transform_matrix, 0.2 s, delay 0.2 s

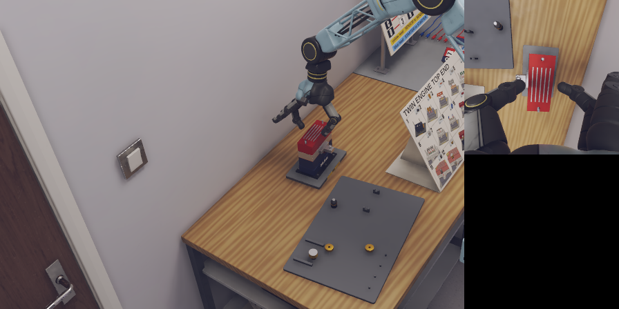R 802 -32 171, 0 21 -98, 99 16 3, 61, tips 0 -43 169, 30 122 160, 0 41 171, -30 124 157. Camera -174 1180 1424, 58 -50 -65, -73 -66 -14
matrix: -0.163 0.987 -0.001 0.802 0.965 0.160 0.206 -0.032 0.204 0.033 -0.979 0.171; gripper: 0.061; thumb: 0.000 -0.043 0.169; index: 0.030 0.122 0.160; middle: 0.000 0.041 0.171; ring: -0.030 0.124 0.157

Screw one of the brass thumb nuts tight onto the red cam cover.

matrix: -0.233 0.972 0.000 0.781 0.953 0.228 0.197 -0.009 0.192 0.046 -0.980 0.181; gripper: 0.051; thumb: 0.000 -0.038 0.161; index: 0.030 0.125 0.156; middle: 0.000 0.035 0.161
